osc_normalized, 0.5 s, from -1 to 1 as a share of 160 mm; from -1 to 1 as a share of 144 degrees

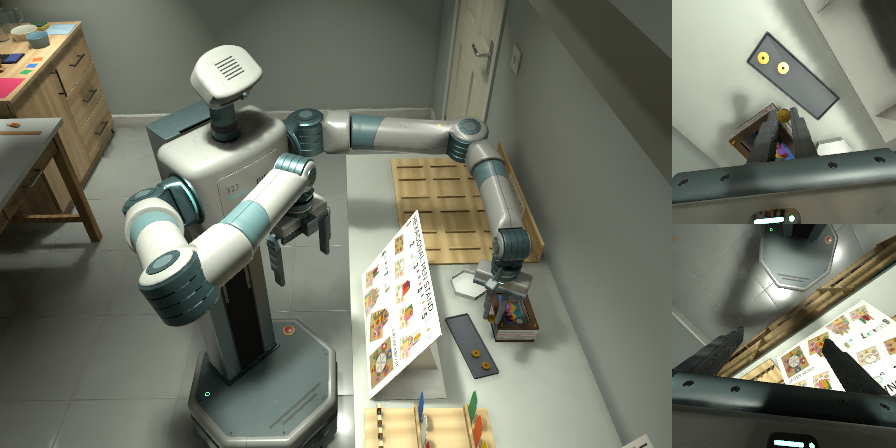R 359 -45 336, 0 0 -100, 0 100 0, 128. L 680 314 100, 0 -1 -100, -96 -29 0, 20. Base. Camera 1036 -586 1227, -54 52 -67, 71 71 -3

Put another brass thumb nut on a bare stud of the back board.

[0.001, 0.002, 0.000, 0.000, 0.000, 0.000, -1.00, 0.326, 0.427, -0.021, 0.000, -0.001, 0.200, 0.73, 0.000, 0.000, 0.000]
